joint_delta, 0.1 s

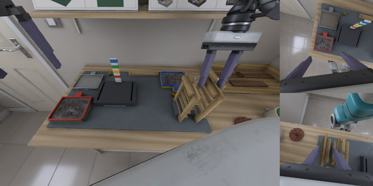R joints 145 74 -128 109 -55 112 -122, 294 -364 206, -32 13 -94, 36 93 0, 60. L joints 136 33 -115 83 -53 98 -136, 468 199 293, 0 0 -100, 0 -100 0, 128. Torso joints 367. Base. Camera 143 -26 452, 61 -22 -76, -33 -94 0

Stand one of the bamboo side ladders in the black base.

R494508498511492492502460
